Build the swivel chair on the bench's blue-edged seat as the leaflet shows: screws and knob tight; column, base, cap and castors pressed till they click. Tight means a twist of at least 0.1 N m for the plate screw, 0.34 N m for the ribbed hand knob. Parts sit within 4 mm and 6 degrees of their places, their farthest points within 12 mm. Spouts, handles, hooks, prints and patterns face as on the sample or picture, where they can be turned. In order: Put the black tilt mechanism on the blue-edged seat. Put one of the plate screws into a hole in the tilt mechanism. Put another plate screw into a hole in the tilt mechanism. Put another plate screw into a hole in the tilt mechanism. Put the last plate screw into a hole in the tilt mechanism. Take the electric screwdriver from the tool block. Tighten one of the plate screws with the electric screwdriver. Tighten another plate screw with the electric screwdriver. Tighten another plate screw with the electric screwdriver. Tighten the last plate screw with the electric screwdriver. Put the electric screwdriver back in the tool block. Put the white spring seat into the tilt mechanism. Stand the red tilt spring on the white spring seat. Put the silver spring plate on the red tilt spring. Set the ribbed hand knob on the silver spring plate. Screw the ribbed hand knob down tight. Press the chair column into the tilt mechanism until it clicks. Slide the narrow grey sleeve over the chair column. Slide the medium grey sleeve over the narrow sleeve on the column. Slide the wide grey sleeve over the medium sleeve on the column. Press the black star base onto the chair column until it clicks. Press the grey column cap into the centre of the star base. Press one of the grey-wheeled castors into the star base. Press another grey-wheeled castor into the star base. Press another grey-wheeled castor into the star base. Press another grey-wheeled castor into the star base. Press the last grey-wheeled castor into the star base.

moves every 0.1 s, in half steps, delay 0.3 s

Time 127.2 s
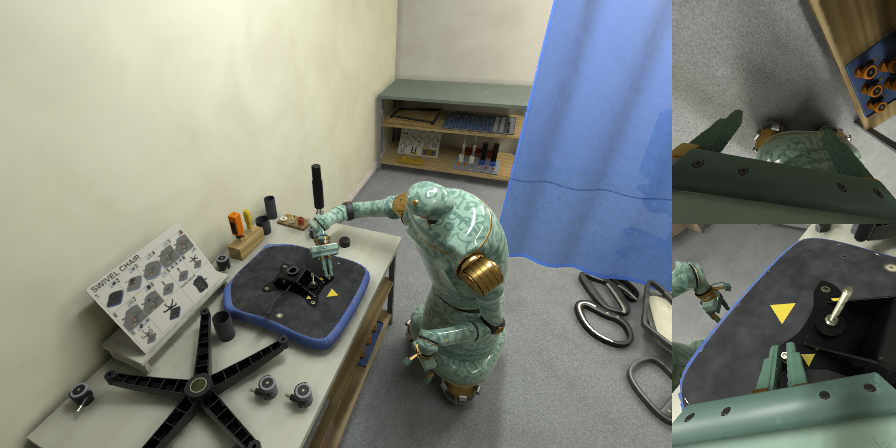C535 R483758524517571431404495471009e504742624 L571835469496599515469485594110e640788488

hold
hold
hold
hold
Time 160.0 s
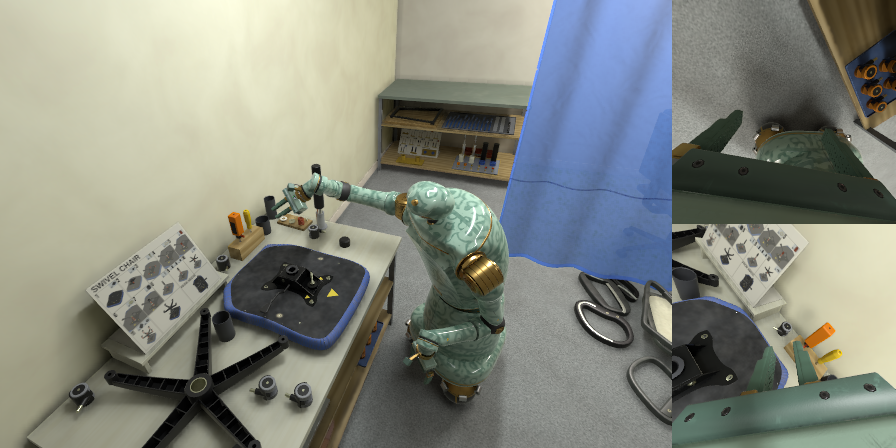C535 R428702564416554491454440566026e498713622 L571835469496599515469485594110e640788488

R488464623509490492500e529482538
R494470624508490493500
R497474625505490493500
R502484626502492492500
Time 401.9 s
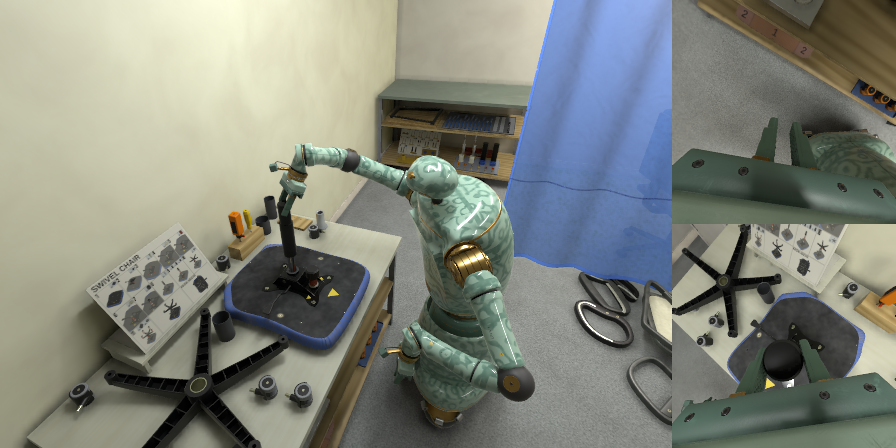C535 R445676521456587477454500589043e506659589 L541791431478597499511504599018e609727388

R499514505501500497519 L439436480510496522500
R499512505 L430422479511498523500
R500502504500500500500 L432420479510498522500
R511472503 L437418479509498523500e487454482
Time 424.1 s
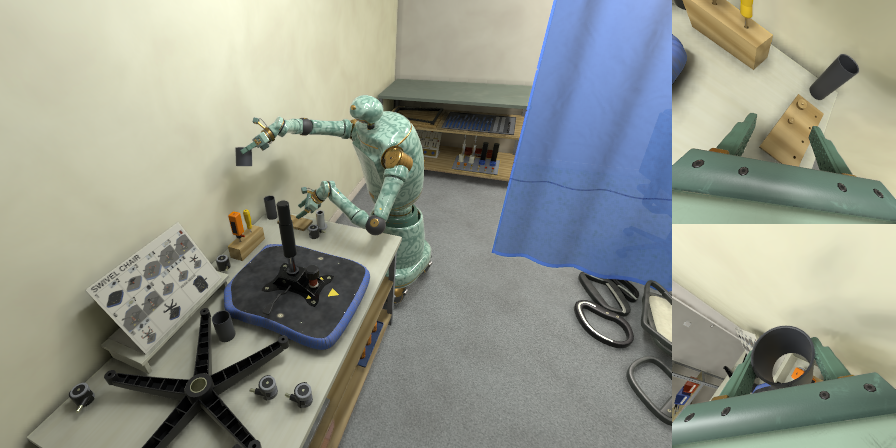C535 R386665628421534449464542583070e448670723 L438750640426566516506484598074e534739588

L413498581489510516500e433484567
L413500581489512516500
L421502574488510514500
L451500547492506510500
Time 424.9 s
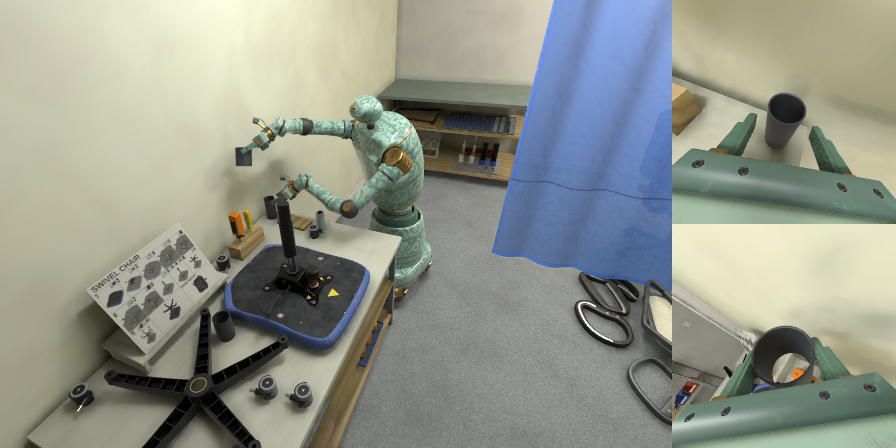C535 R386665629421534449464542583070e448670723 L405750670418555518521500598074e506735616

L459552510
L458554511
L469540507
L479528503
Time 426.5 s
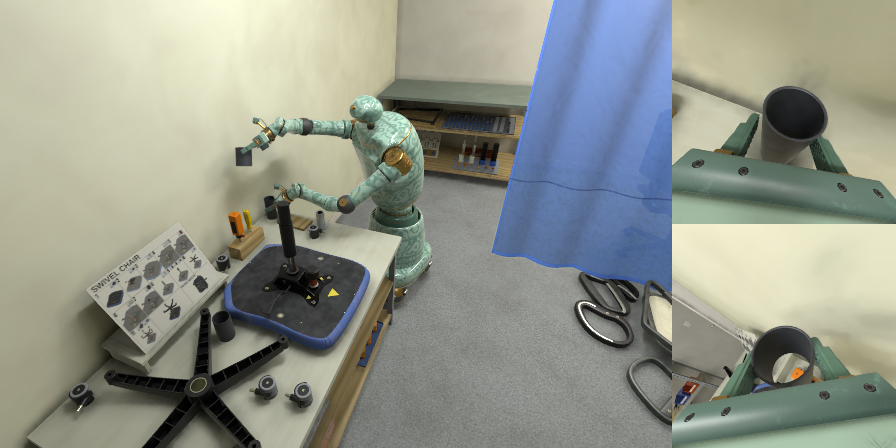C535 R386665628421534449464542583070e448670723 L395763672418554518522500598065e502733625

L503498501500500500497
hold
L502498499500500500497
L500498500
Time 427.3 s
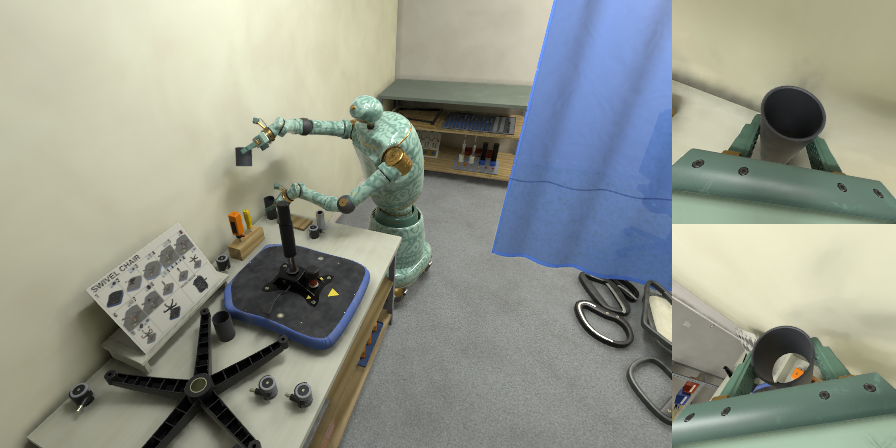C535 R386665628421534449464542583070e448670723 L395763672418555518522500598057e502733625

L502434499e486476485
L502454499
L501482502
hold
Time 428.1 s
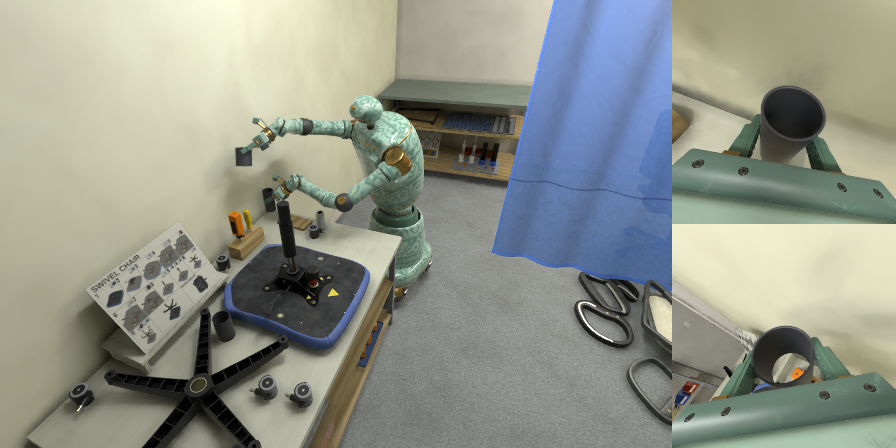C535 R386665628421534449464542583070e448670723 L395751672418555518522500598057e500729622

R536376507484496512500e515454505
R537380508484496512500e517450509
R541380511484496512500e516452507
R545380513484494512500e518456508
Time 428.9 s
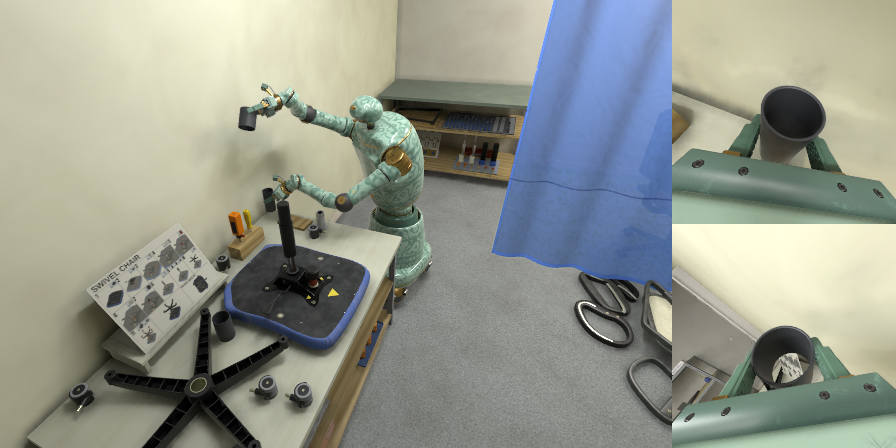C535 R400619631421510439452552571070e454654724 L395751672418555518522500598057e500729623

R555390530483496510500e525460511
R560390535483494510500e525460515
R561394541484494512500e523462519
R560398543483496510500e525464515
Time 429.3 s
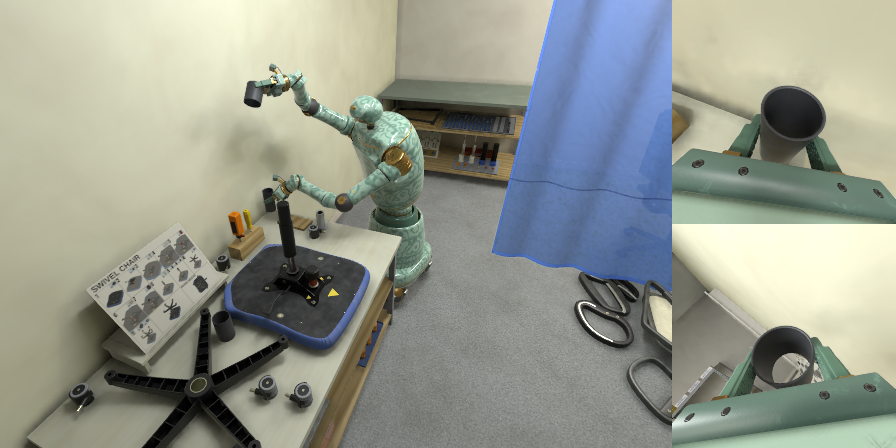C535 R410596636423497436446556563070e458645727 L394751672418555518522500598057e500729622

R561400545483496510500e527466519
R565402548483496510500e529464518
R561408548483496507500e531468517
R537444532490498506500
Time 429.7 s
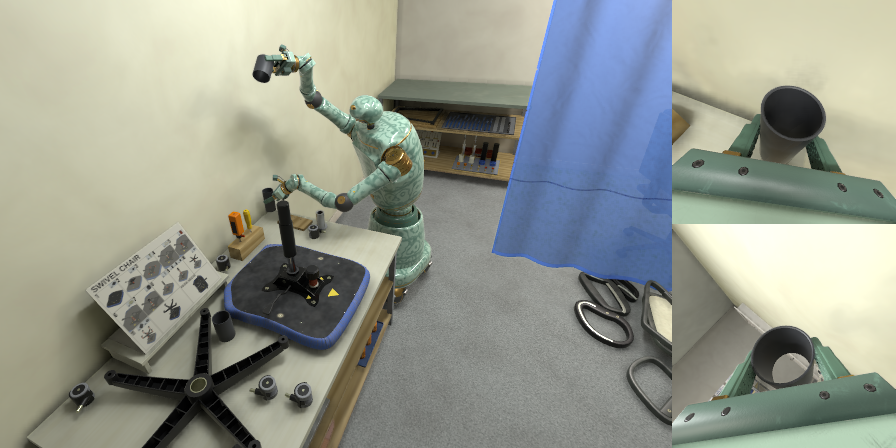C535 R423573645426483435440559553070e464636730 L395751672418555518522500598057e500729623

R513480511
R500498500498500501500
hold
hold
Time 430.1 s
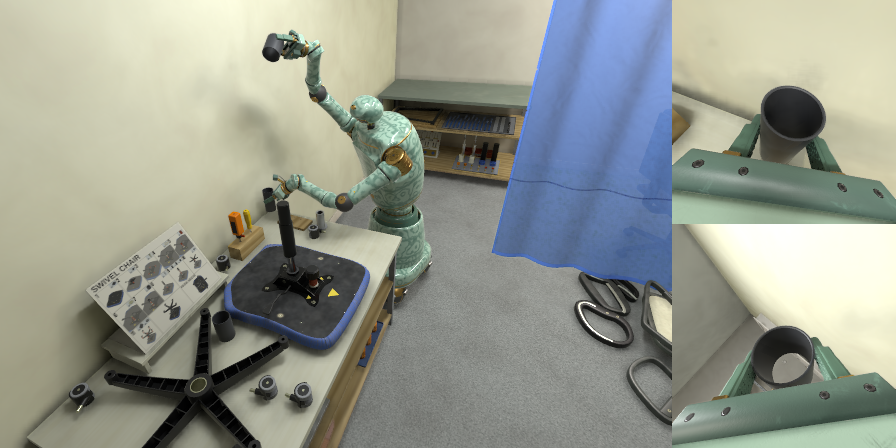C535 R433558653429474435435561546070e469630733 L395750672418555518522500598057e500729623

hold
hold
L528452497500512500500
L555406495500524500500
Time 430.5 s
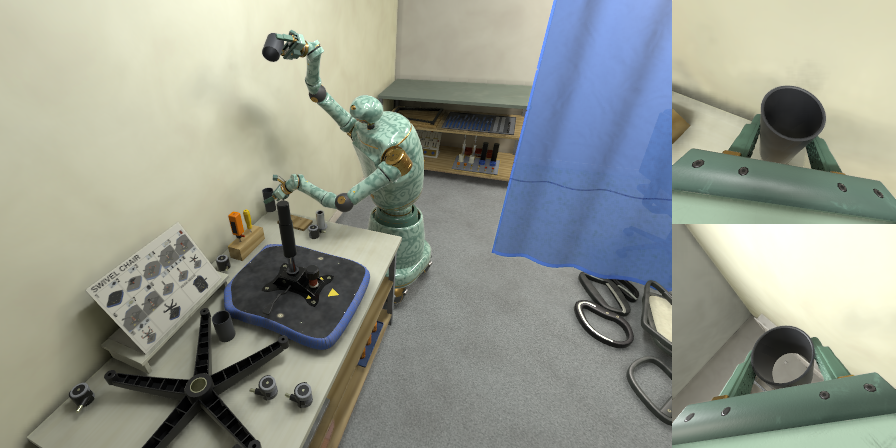C535 R432558653429473435435561546070e469630733 L395751672418555518522500598057e500729623

L569386495498530501500
L569388495500530500500e503458431
L569388495500530500500e501448434
L569386495500530500500
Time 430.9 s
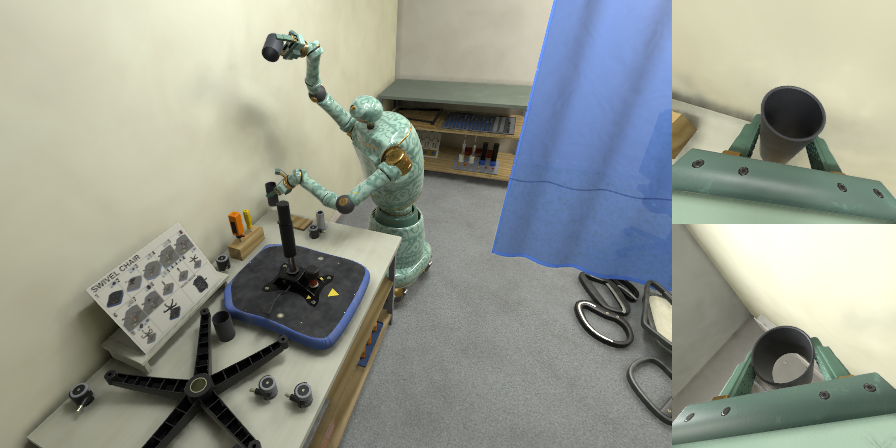C535 R432558653429473435435561546070e469630733 L402738671421554527532500595057e501728616

L570384496499530498500
L570386496499530498500
L569386495500530500500
L570386494500530500500
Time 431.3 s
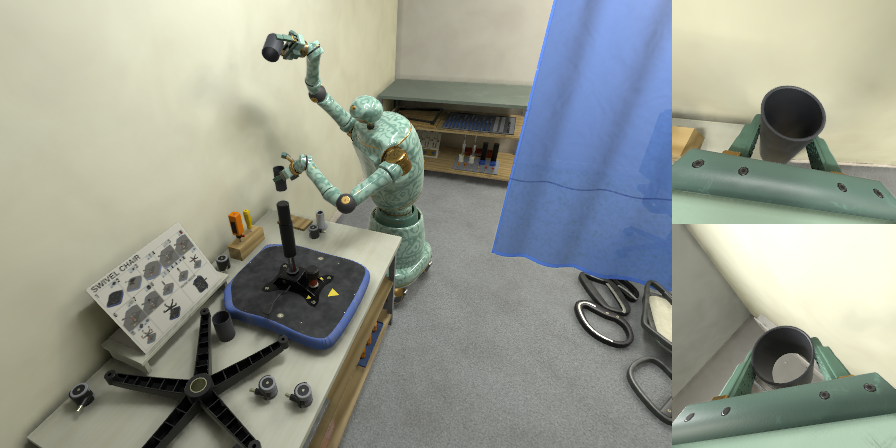C535 R432559653429473435435561546070e469630733 L416715670428554543551500586057e502718602

L570386494500530500500
L570386494500530500500
L570386494499530498500
L573384494499530498500
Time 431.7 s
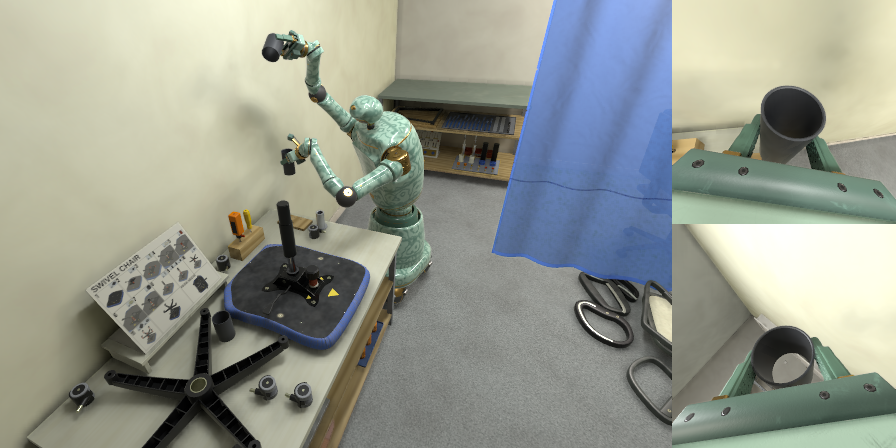C535 R432559653429473435435561546070e469630733 L430691669438554557568500573057e503704593

L572384493500530500500
L572384493500530500500e506430499
L572386493500530500500
L567394496500528500500
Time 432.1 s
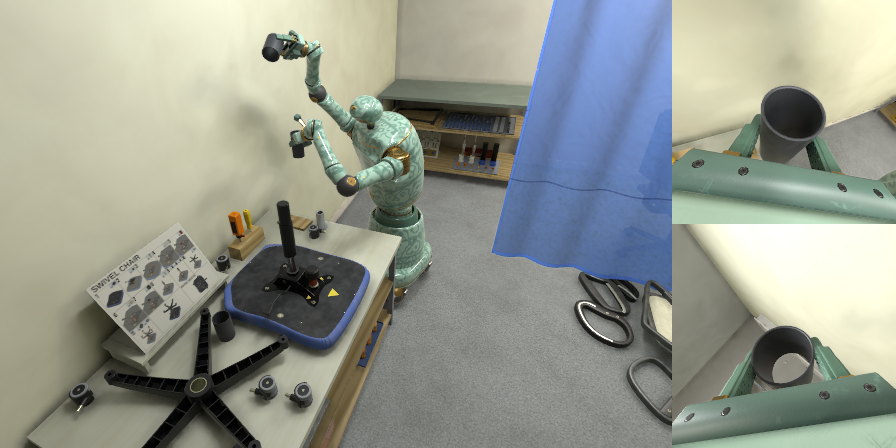C535 R432559653429473435435561546070e469630733 L445667667452555568582500557057e504688588

L545430497500518500500
L518472499
hold
hold
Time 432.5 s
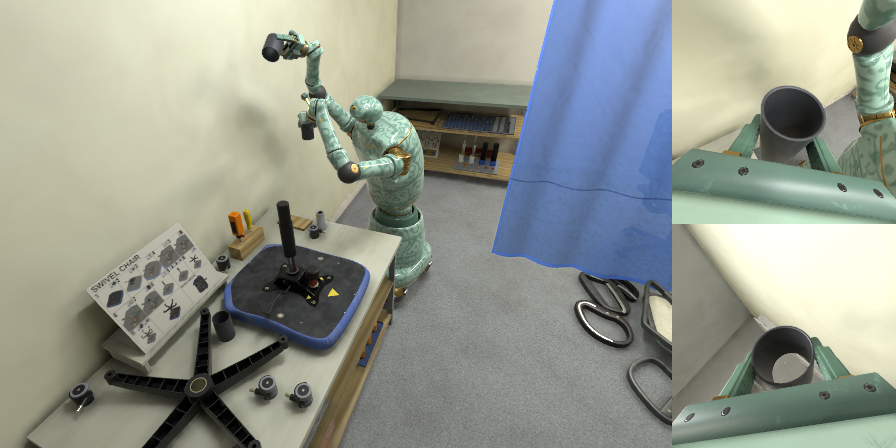C535 R432558653429473435435561546070e469630733 L459645666466555577592501540057e506673589

hold
B497502497
B492507493
B486512488
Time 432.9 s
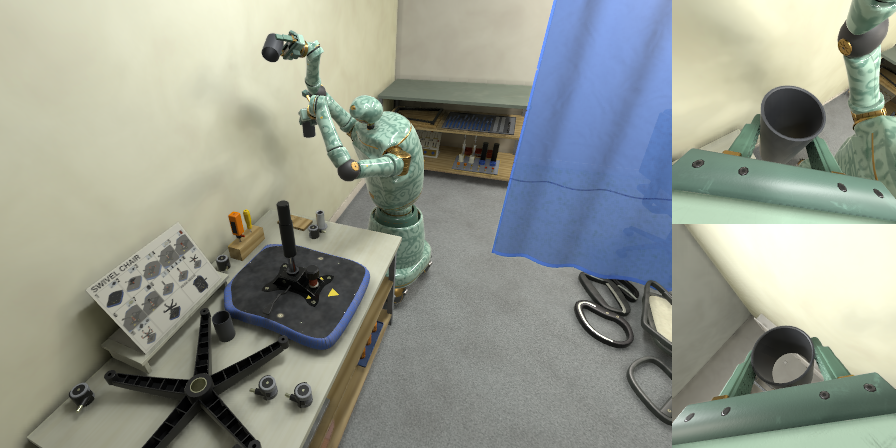C535 R432559653429473435435561546070e469630733 L460644666468555577592500539057e506670589

B480516483
B475521478
B471525474
B466529470
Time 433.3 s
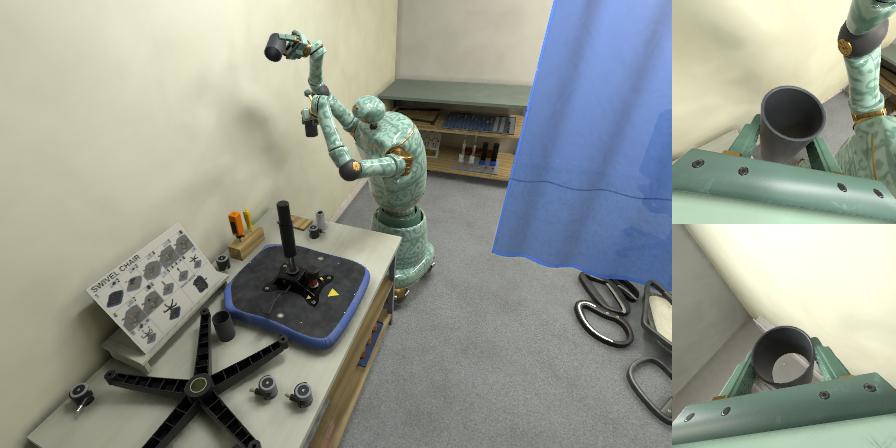C535 R436559654427473437437561548070e474630734 L463644667470555578593500536057e508670589

B462532467
B459536464
B457538462
B455539460
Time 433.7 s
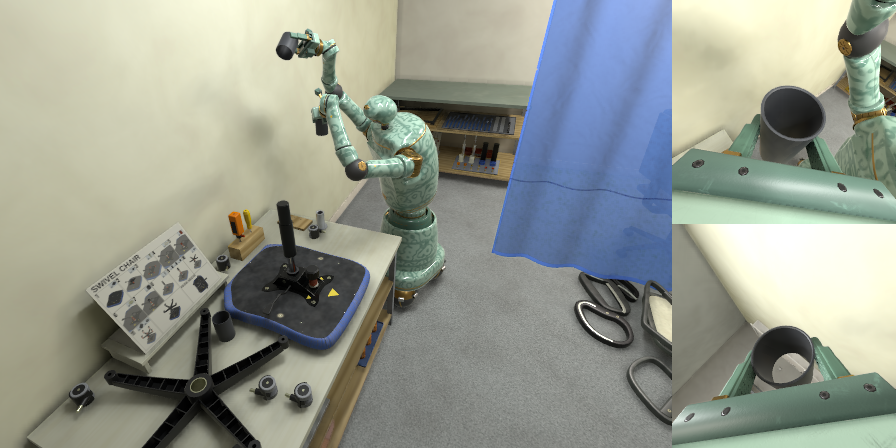C535 R448559660422473443441561553070e491630736 L477644671476555580596500529057e514670589

B453540458
B453541458
B454541458
B455540459
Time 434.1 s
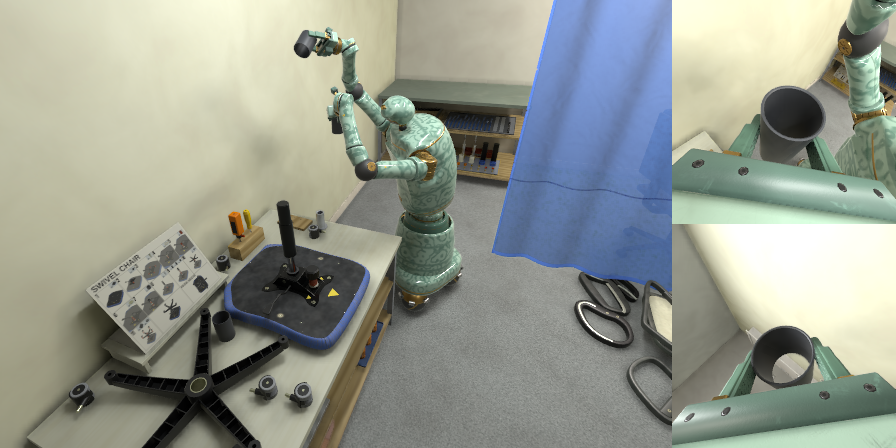C535 R467559667416473453447561559070e517630737 L496644673485555582598500517057e524670589

B457538462
B459536464
B461533466
B465529469
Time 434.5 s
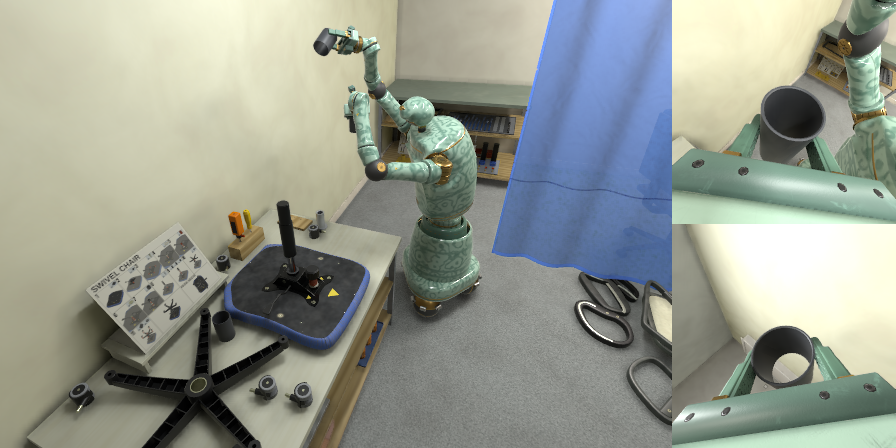C535 R487559671411473463455561565070e546630735 L517644674496555584600500505057e534670587

B470525473
B475522478
B480517482
B485512487
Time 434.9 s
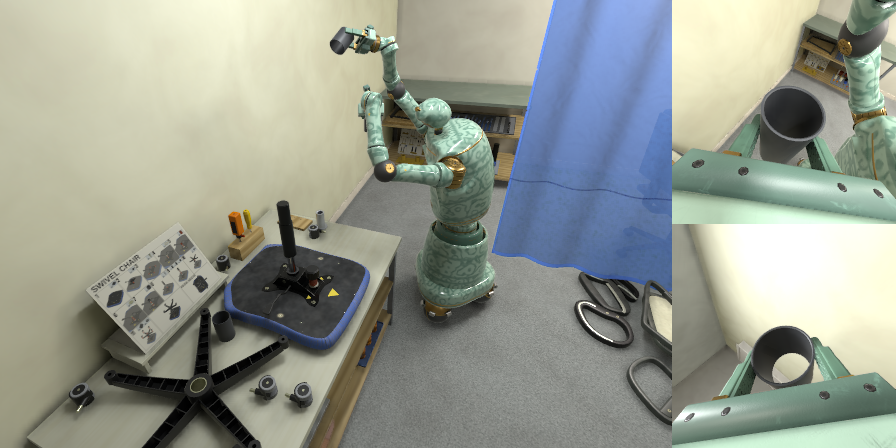C535 R504558673408473472461561569070e569630730 L534643673504555584600500495057e543670584

B491508492
hold
B500503499
B501508499
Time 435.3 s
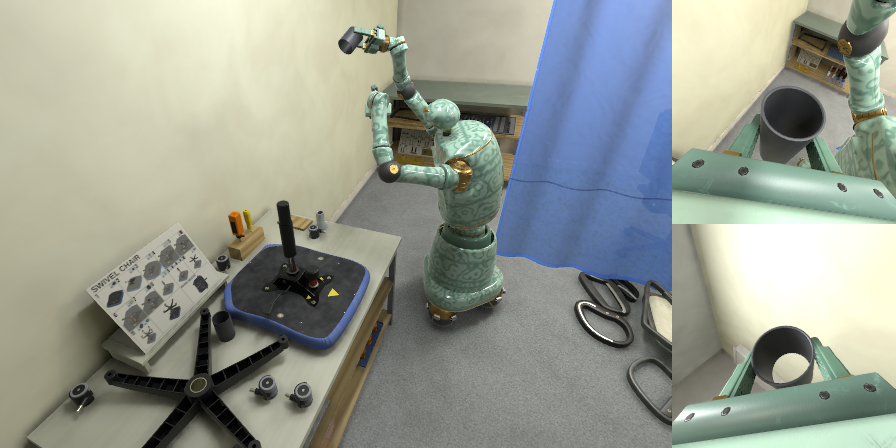C535 R512558673407473477465561571070e582630727 L542644672508555583600500491057e547670582

B502514497
B503520497
B504525496
B505530494
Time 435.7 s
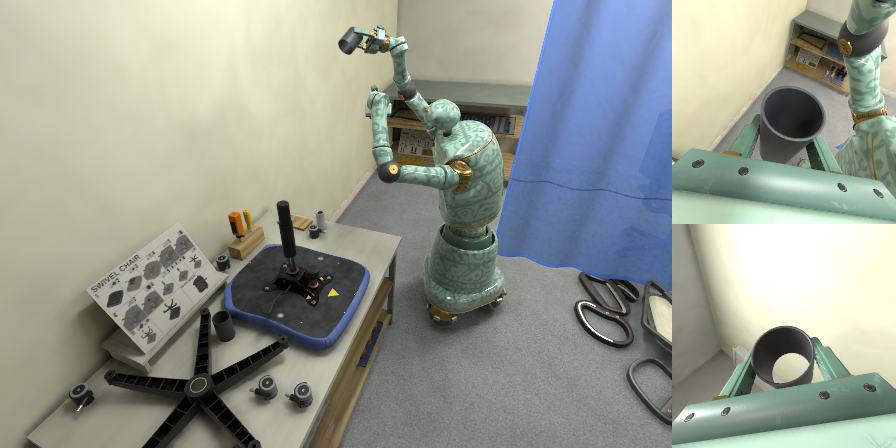C535 R512559672406473477465561571070e583630725 L542644670508555583599500490057e547670581

B506535493
B507541492
B508546492
B509550491
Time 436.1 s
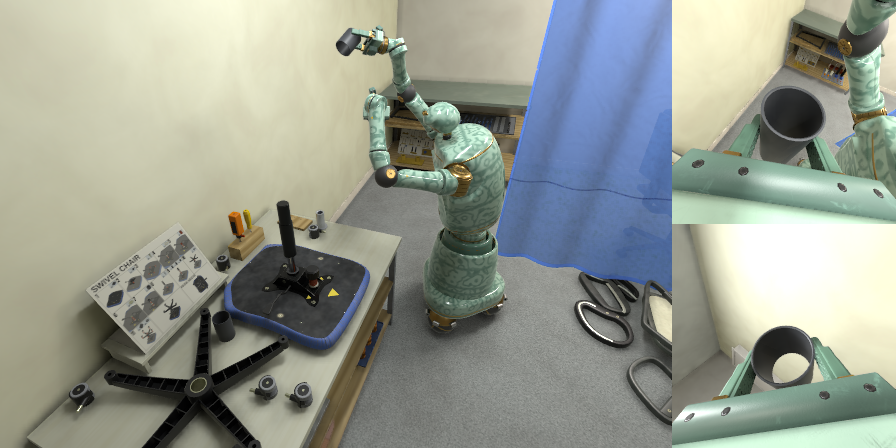C535 R509559663406473479466561572070e581630716 L539644661509555583599500488057e543670572

B509553490
B510557489
B511561489
B511564489
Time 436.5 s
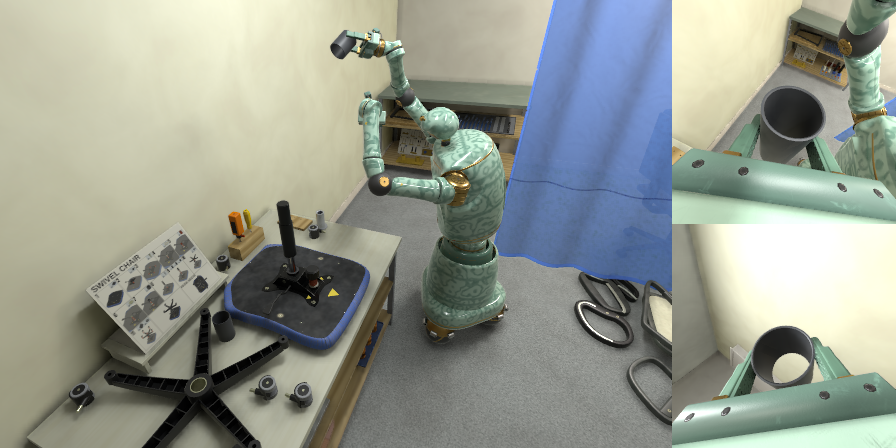C535 R503558647406473481468561573070e577630699 L534644644512555583599500486057e536670557

B511566488
B512569487
B513571487
B513573487
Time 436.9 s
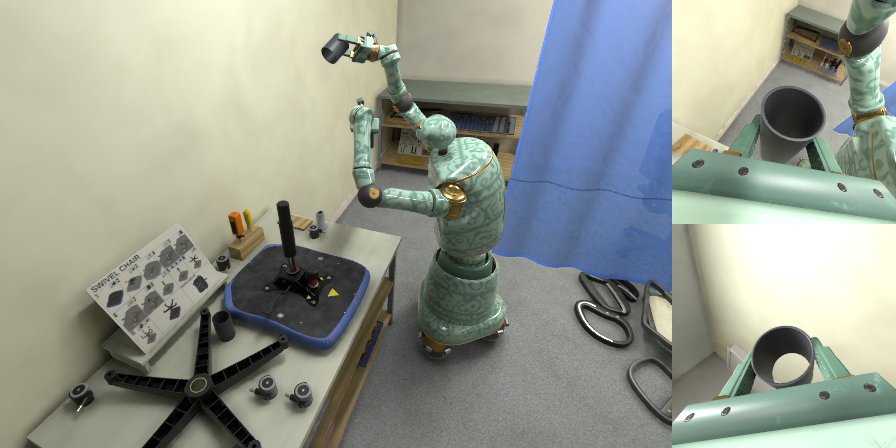C535 R495559627405473484471561574070e571630677 L526644623514555582598500483057e525670536

B513573487
B513574486
B513574486
B513575486
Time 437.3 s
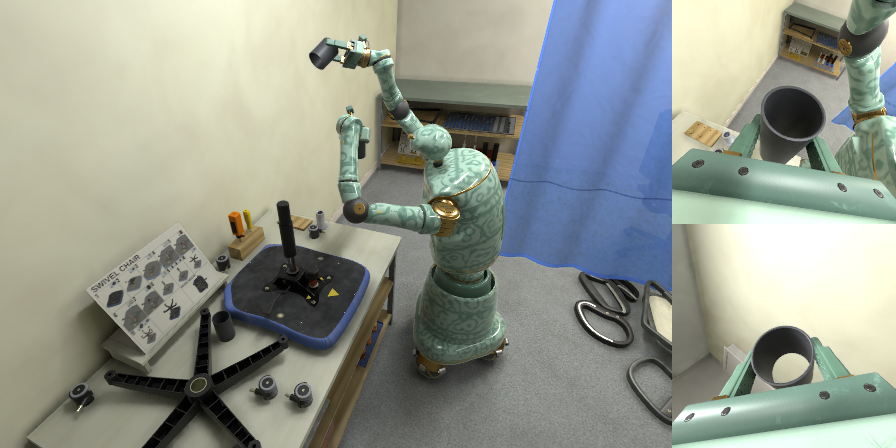C535 R485559603404473488474561575070e563630651 L515644598518555582598500479057e512670512

B513574487
B513573487
B513570487
B512569487
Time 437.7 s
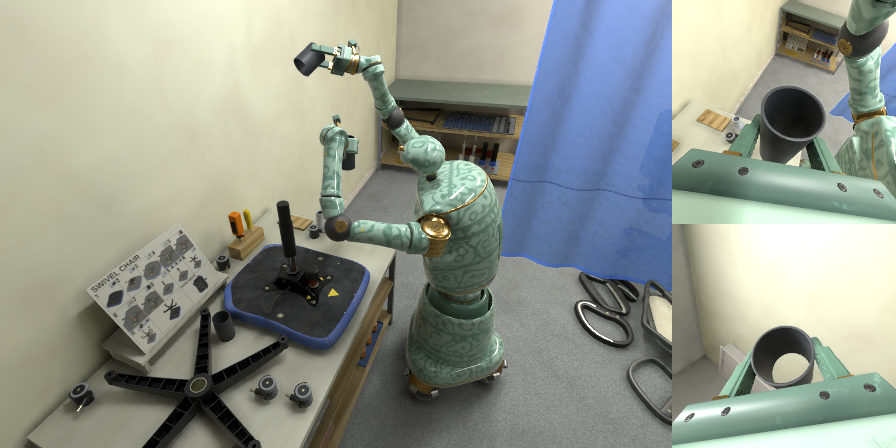C535 R474559580404473492477561576070e554630625 L504644574521555581597500475057e497670488

B512567487
B511564488
B511561489
B510557490
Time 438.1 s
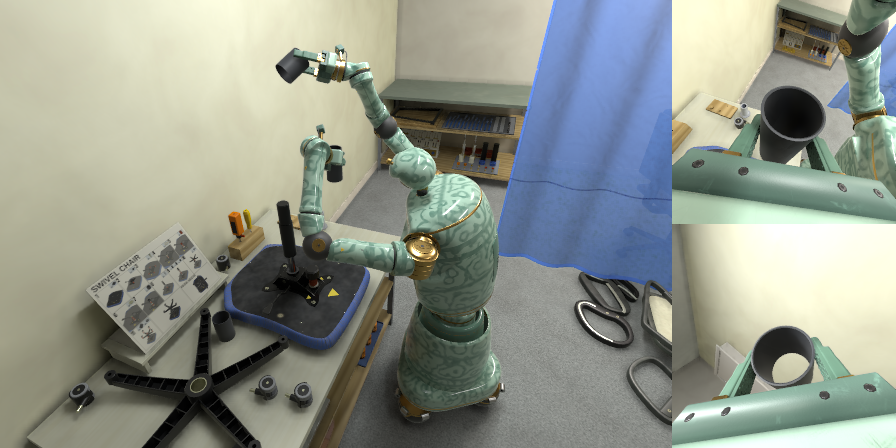C535 R463559558404473496480561577070e544630599 L492644551524555580596500471057e481670465

B509554490
B508550491
B508545492
B507540493
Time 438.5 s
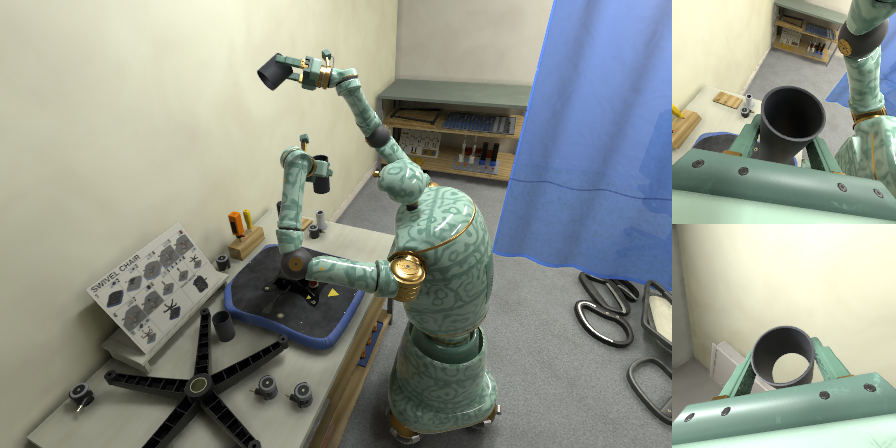C535 R452559540404473499482561577070e534630578 L481644531527555579595500468057e467670445

B506536493
B505531494
B504525495
B504520496
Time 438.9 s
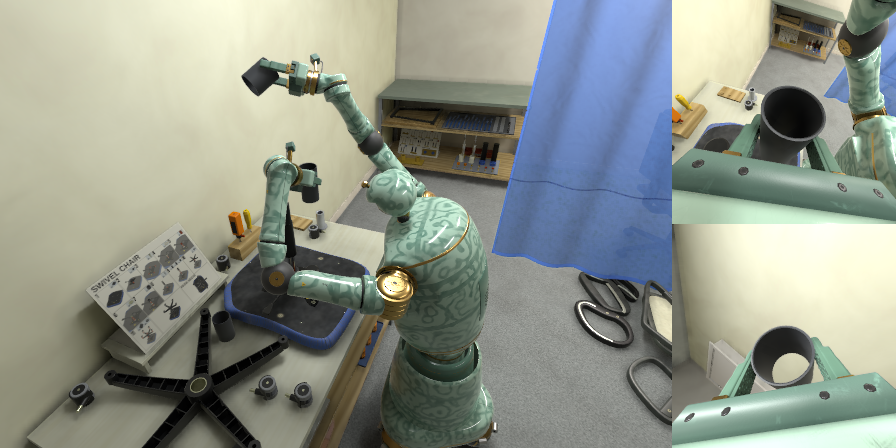C535 R444559527404473501484561578070e527630562 L473644518529555579594500466057e456670431

B503515497
B501509499
hold
hold
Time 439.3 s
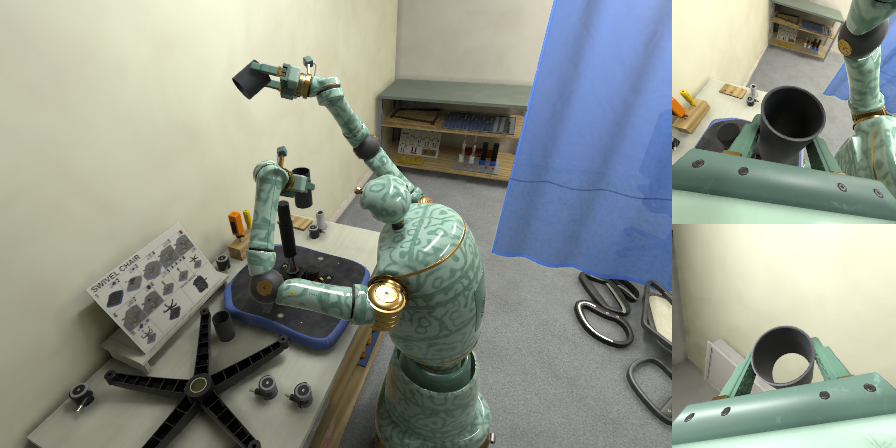C535 R440558520404473503485561578070e522630553 L468644510530555578593500464057e450670423

hold
hold
hold
hold
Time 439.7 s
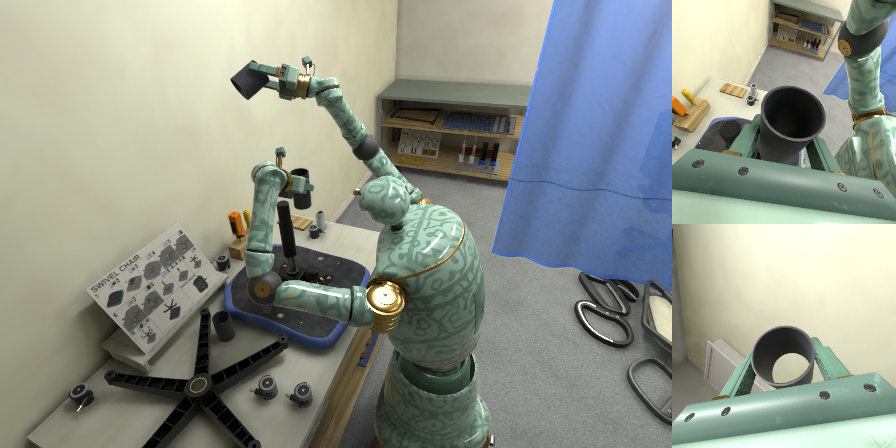C535 R439558519404473503485561578070e521630551 L468644509530555578593500464057e449670421

hold
hold
L499498505
L491498540500502500500
L483498570500504500500
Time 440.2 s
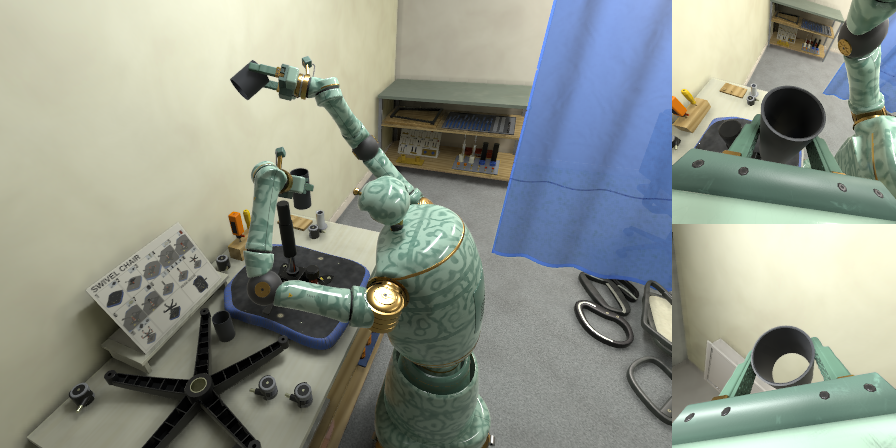C535 R439558519404473503485561578070e521630551 L468644509530555578593500464057e449670422

L487498556
L496498521
L500498500503500501500
hold
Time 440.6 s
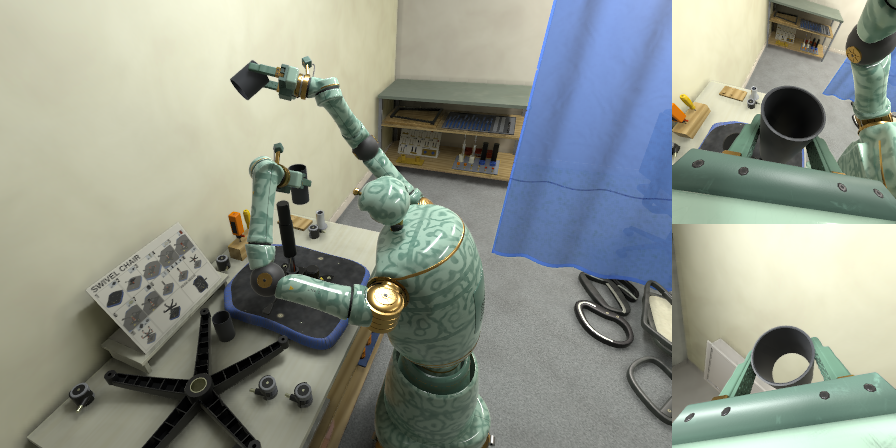C535 R439559519404473503485561578070e521630551 L465644519532555577593500462057e450669428

hold
hold
hold
L503496498
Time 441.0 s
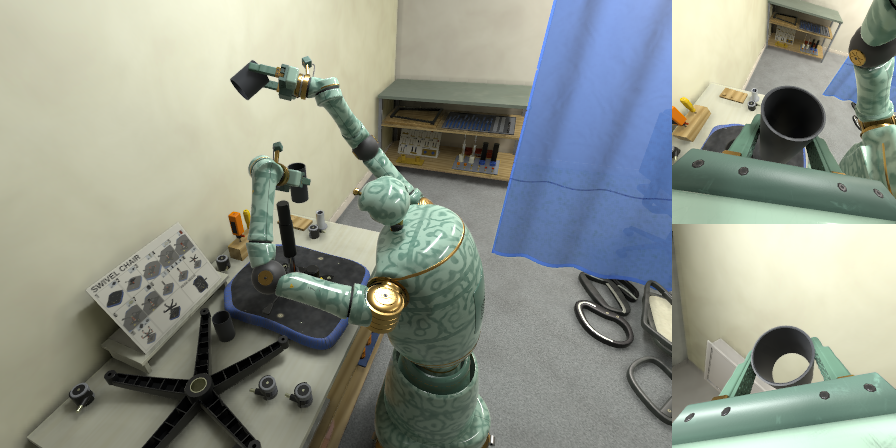C535 R439558518404473503485561578070e521630551 L465644520532554578593500462057e450669431

L502496499
L502496499
hold
hold
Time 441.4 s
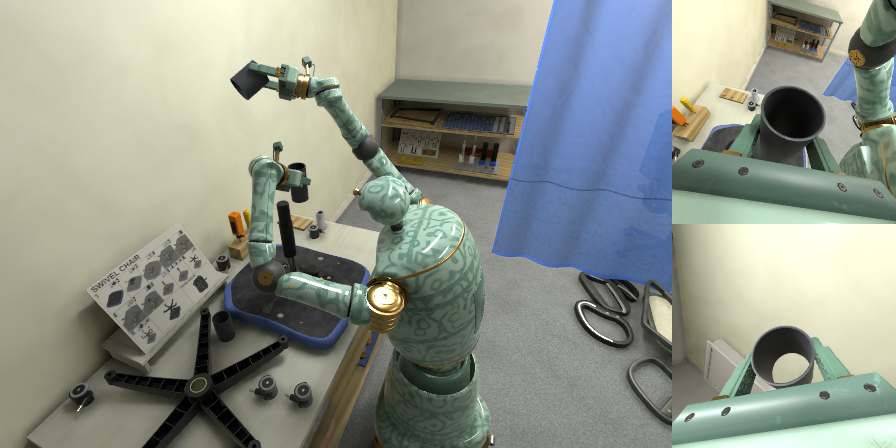C535 R439559519404473503485561578070e521630551 L465643520532554578593500462057e450669431

hold
L465492511
L433484523
L427486526
L440492521
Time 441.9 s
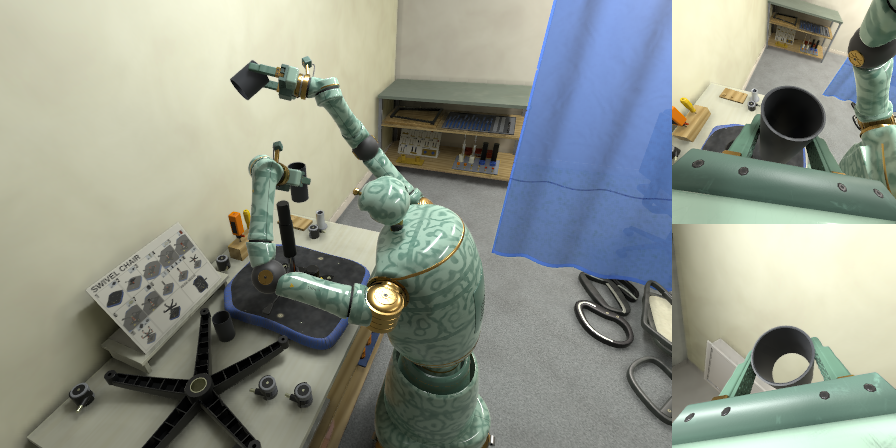C535 R439558519404473503485561578070e521630551 L464643520532554578593500462057e450669431

L461506513
L479526508
L492560502
L497584499
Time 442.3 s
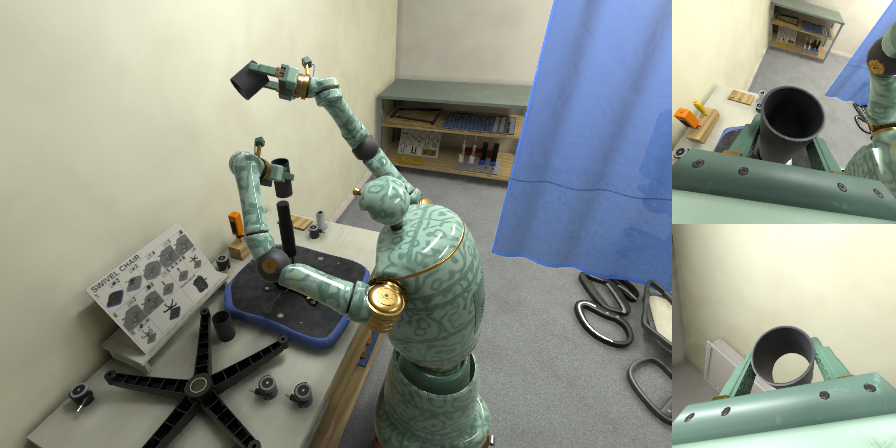C535 R439559519404473503485561578070e521630551 L450641525532555577592500462057e453665437

L499592498
L502586499
L503568498
L502548499
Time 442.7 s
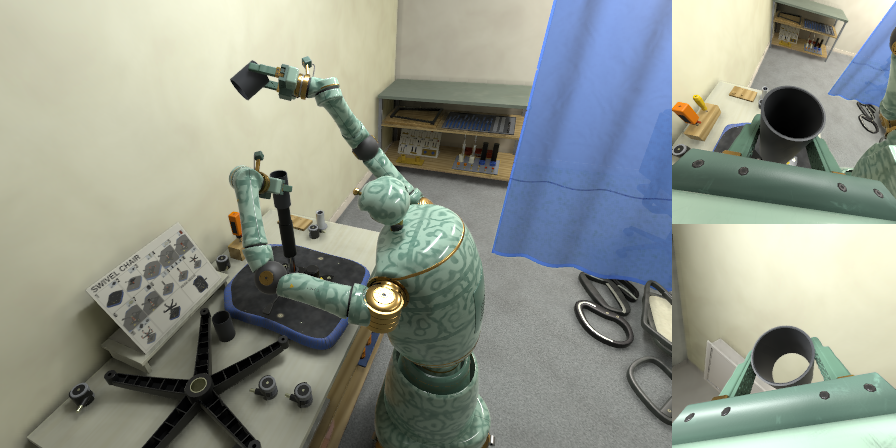C535 R439559519404473503485561578070e521630551 L448655525531554578593500462057e450674435

L502526499
hold
hold
hold
